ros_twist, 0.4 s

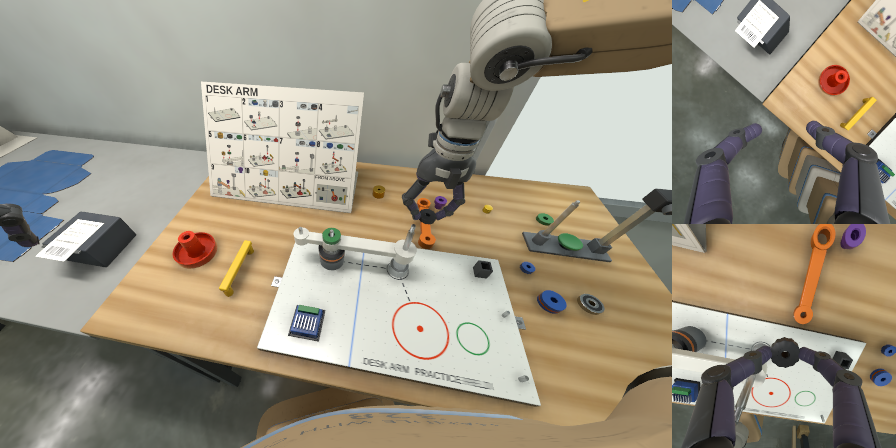R 399 -277 955, 0 -1 -100, -22 -97 1, 28, tips 0 -21 145, 0 23 146. L 360 355 1078, 28 10 -95, 35 -94 0, 52, tips 0 34 146, 0 -34 146. Base. Head -13 49. Camera 101 -17 1323, 64 -15 -75, -22 -98 0

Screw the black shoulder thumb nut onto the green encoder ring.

right_twist: {linear: {x: -0.001, y: 0.269, z: 0.034}, angular: {x: 0.00, y: 0.00, z: 0.76}}
right_gripper: {position: 0.013}
right_thumb: {thumb_x: 0.000, thumb_y: 0.000, thumb_z: 0.000}
right_index: {index_x: 0.000, index_y: 0.000, index_z: 0.000}
left_twist: {linear: {x: 0.000, y: 0.002, z: -0.001}, angular: {x: 0.00, y: 0.00, z: 0.00}}
left_gripper: {position: 0.052}
left_thumb: {thumb_x: 0.000, thumb_y: 0.000, thumb_z: 0.000}
left_index: {index_x: 0.000, index_y: 0.000, index_z: 0.000}
cmd_vel: {linear: {x: 0.000, y: 0.000}, angular: {z: 0.000}}
head: {pan: 0.00, tilt: 0.00}
